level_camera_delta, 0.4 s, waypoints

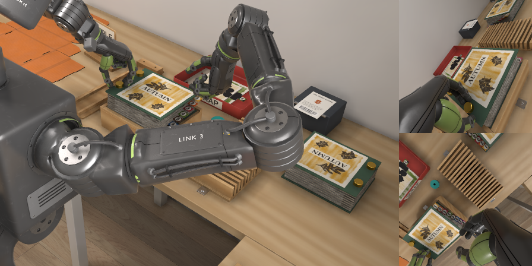R 30 611 987, -75 46 48, 39 89 -25, 21, tips 15 29 124, 24 64 125, 6 65 125, -10 40 66, -21 39 60. L -164 719 1118, 0 100 1, -92 0 -40, 26, tips 15 -26 124, 24 -67 125, 6 -68 125, -10 -40 65, -22 -39 59. Base. Camera 1632, 4 62 79, 100 -7 0

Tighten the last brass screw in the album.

R500500500500500500499t500500500i500500499m500500500r500500499l500500500 L502501500499408500500t500500500i500500500m500500500r500500500l500500500 B500500500
